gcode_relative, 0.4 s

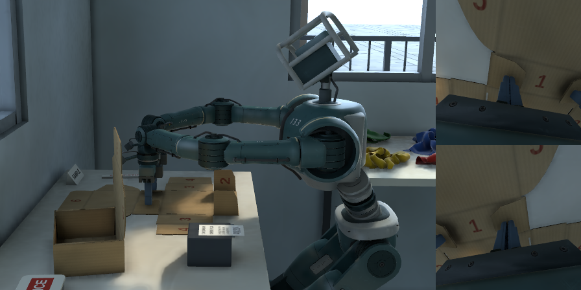R 566 -136 31, 1 1 -100, 2 -100 -1, 3. L 565 24 32, 0 0 -100, 1 -100 0, 0. Base. Camera 336 2011 668, 1 -97 -22, -100 -1 1

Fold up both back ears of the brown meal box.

T1 G91 G1 X-52.5 Y-10.8 Z52.5 A0.7 B-0.2 C0.0 S60.9
T2 G91 G1 X-54.2 Y9.0 Z52.0 A-0.8 B0.3 C0.0 S58.2
